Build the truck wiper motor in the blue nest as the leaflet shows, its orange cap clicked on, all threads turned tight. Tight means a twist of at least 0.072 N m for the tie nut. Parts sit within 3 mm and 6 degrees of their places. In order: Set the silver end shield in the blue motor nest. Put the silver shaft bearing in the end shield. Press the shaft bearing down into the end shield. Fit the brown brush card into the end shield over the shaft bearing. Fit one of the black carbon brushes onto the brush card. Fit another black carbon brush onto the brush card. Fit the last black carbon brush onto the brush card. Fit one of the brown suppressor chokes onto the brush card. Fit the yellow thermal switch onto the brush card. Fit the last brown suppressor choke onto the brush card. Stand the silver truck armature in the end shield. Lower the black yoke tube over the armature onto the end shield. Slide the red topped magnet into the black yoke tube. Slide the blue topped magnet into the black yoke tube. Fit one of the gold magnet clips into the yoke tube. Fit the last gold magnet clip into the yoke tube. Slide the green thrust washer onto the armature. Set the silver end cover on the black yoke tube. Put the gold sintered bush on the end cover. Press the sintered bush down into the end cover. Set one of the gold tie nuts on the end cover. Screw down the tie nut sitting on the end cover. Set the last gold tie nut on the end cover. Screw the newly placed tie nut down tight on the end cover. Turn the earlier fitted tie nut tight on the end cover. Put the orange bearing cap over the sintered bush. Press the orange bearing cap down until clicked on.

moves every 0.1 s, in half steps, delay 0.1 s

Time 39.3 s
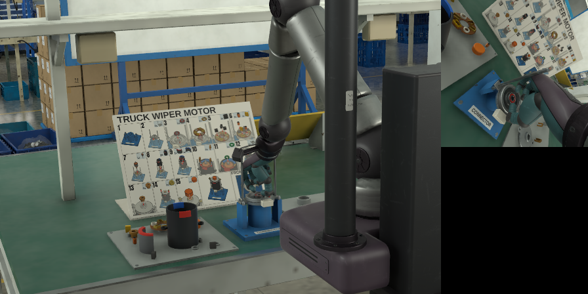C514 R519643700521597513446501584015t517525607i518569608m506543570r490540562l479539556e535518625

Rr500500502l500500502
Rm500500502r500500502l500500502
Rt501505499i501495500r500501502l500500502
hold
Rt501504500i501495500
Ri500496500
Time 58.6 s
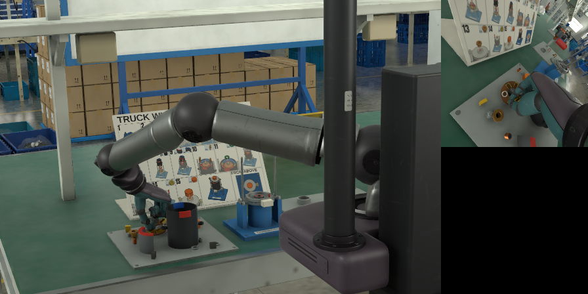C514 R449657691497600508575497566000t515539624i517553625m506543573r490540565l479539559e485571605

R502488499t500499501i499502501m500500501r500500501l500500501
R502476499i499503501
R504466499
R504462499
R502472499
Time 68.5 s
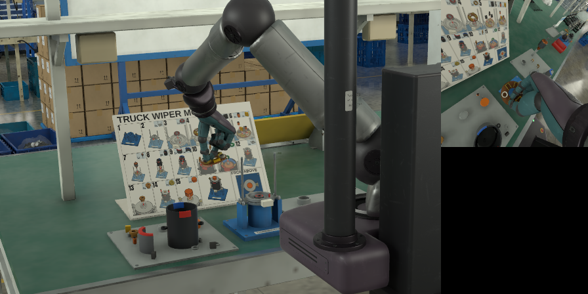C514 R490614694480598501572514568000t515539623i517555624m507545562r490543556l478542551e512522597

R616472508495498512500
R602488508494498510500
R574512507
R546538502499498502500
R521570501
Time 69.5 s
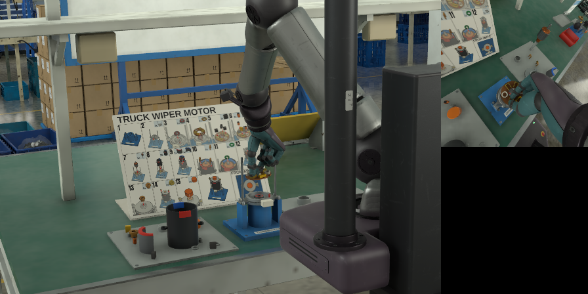C514 R516628697471596497568523569000t515539623i517555624m507545562r490543556l478542551e521518608

R502528499
hold
hold
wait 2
R501500498
R501506498
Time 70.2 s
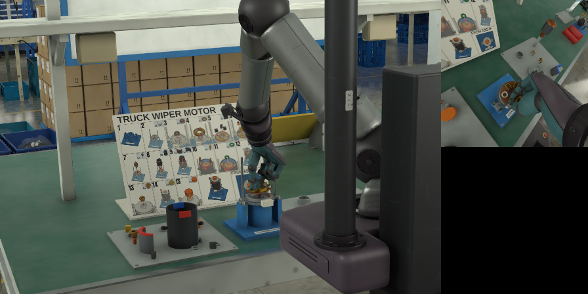C514 R516635697471596497568523569000t515539623i517555624m507545562r490543556l478542551e518521611

R501510498
R501510498
R502510499
R502508499
R502508499
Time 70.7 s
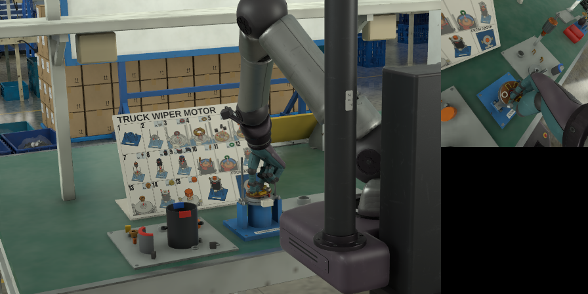C514 R516638697471596497568523569000t515539623i517555624m507545562r490543556l478542551e517522612

hold
hold
hold
Rm500500501
Rt501505498i500496498m500499503r500498502l501499502
Rt501497500i499503500m500499507r500498504l501499503
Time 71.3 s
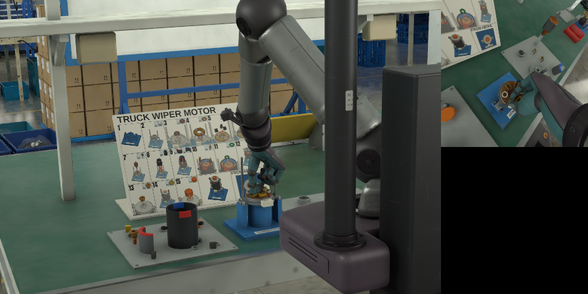C514 R516638697471596497568523569000t514539623i517555624m507545563r490543556l478542551e517523612

Rt501493501i499507501r500498509l501498507
Rt501492502i499508502m500500504
Rt500493501i499505501m500500502l500499504
Rt499495500m500500502r500500502l500500502
Rt500496500m500500502
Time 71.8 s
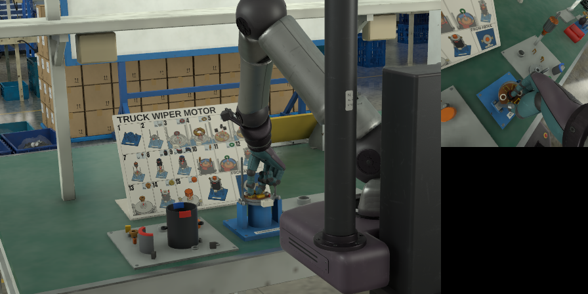C514 R516639697471596497568523569007t515531624i516562625m507544570r490541565l479539559e517523612

Rm500500502
Rt500500501m499500502
Rt500503500i500498500m499500502
Rt500509498i501492498m499500500r500500499l500500499
Rt500502500i499500500m500500499r500499500l500499500
R504498501501502496500i500503500m500500501
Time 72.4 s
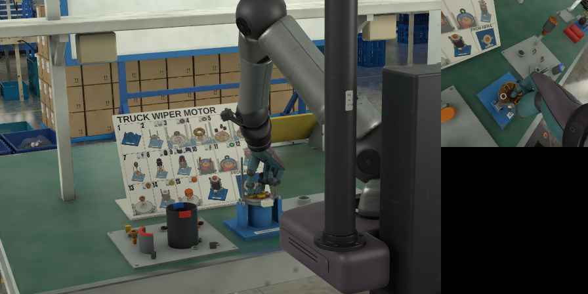C514 R516639697471596497568523569003t515533624i516558624m506544573r490540565l478539559e517523612

R505498503502502493500r500500501
Rt500498500
hold
R502500499502500499500
hold
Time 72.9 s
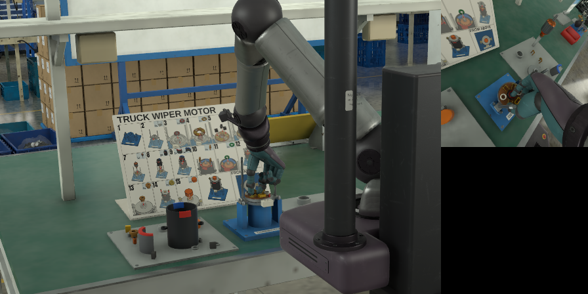C514 R516638697474597498569520569008t515530624i516562625m506544574r490540566l478538559e515524611

hold
R503498497501504498500t499500500
R505498497501508496500
R505498497501508496500
R506500498501506498500
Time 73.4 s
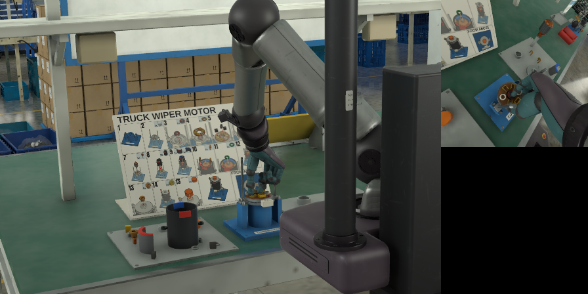C514 R517638697476597499572518567008t515530624i516562625m506544574r490540566l478538559e513525610

R504500499501504498500
R504498501503506495500
Rt500501500
hold
hold
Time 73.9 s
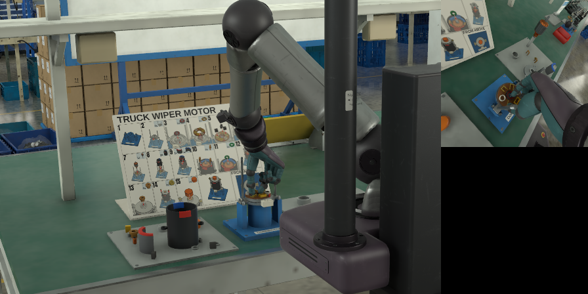C514 R517638697478598502575515565008t514530624i516562625m506544574r490540566l478538559e510527608

Rt501501500
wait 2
R502496499
R502494499499498498500t500496500i499505500
R497492497504488493500
R494494491508476485500
R491496488511468480500
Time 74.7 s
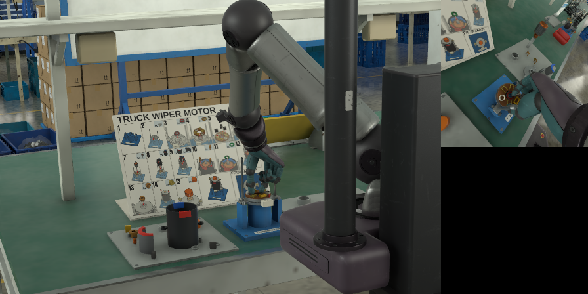C514 R517637697480598502574514566012t515528624i515566625m506544574r490540566l478538559e510527607

R488498487511466480500
R491500490510470483500
R494504491507476486500
R499508496
R499510498503494497500
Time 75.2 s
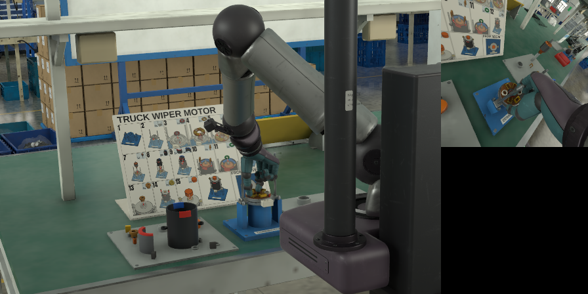C514 R515637695493600506557499582014t515527624i515567625m506544574r490540566l478538559e505530600

R501508498
hold
hold
Rt500506500i500497501
hold
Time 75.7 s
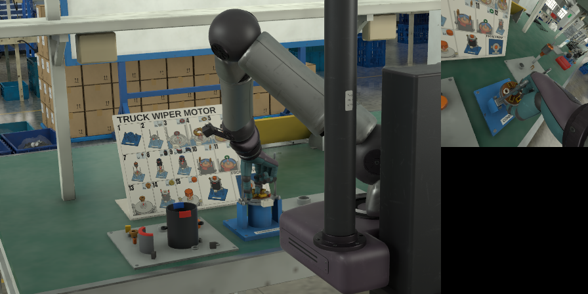C514 R515639695494600507555497584014t515527624i515567625m506544574r490540566l478538559e504531599

Rt500506500i500496500
Rt500505500i500493500
Rt500504500
Rt500504500i501494500
Rt501504498i501495498r500500499l501501500
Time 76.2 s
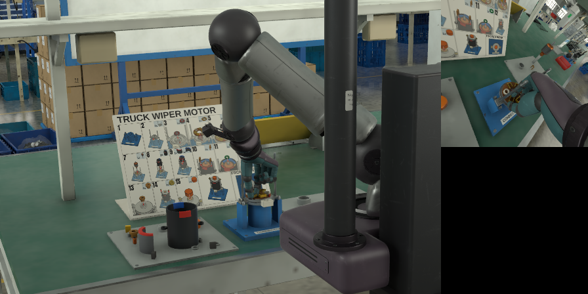C514 R515639695494600507555497584004t515534625i515561626m506544574r490540566l478538559e504531599

Rt501509497i502491497m500500497r500500497l501501498
Rt501513495i502487495
Rm500500497r500500497l501500497
Rt501509497i501492497m500500497r500500497
Rt501506499i501493498m500500497r500500497l500500498
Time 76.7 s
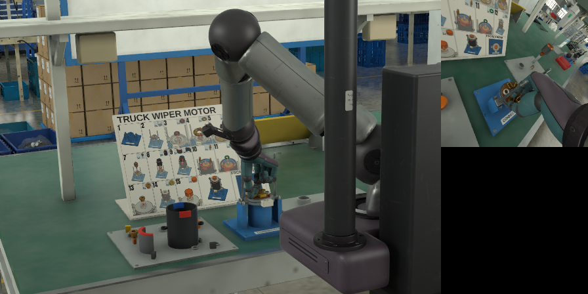C514 R515639695494600507555497584001t515535624i516559625m506544571r490540563l479539557e504531599

Rm500500497r500500497l500500498
Ri501493498m500500497l500500498
Rm500500497r500501498l500501498
hold
hold
R504498501500508500500r499501499
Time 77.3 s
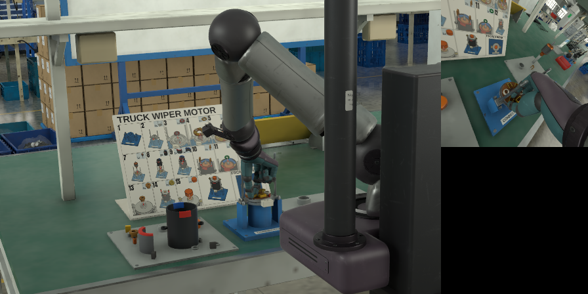C514 R515639695494600507555497584002t515534625i516559626m506544566r490541559l479540553e504531599

R504498501500514500500
R504498501500514500500
hold
hold
hold
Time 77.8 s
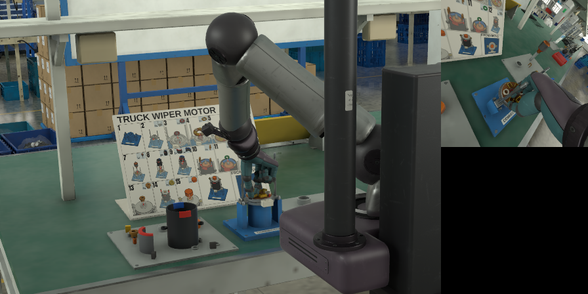C514 R515639695495600508561497579002t515534625i516559626m506544566r490541558l478541553e502533599

hold
R504498499500502500500
R504498501t500506498i500495498
Rt500502500i500498500
Rt500499500i500501500
Rt500497500i500503500
